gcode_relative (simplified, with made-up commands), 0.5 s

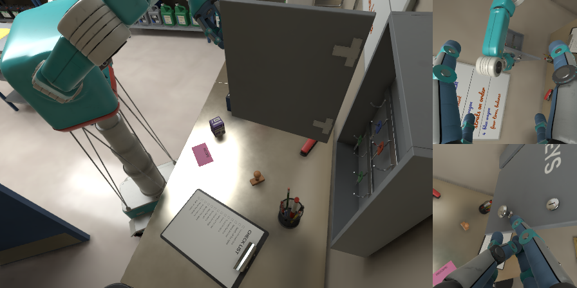R 491 -413 558, 28 -74 -61, -93 -37 2, 0, tips 0 19 113, 18 0 131, 0 23 131, -13 0 130. L 306 -71 700, 27 -95 -18, -90 -17 -41, 126, tips 0 73 123, 73 0 123, 0 -73 123, -73 0 123. Camera 309 -955 885, 11 60 -79, 93 -34 -13

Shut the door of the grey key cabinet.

T1 G91 G1 X-15.5 Y-79.1 Z0.0 A-2.2 B-0.6 C-2.8 S0.0
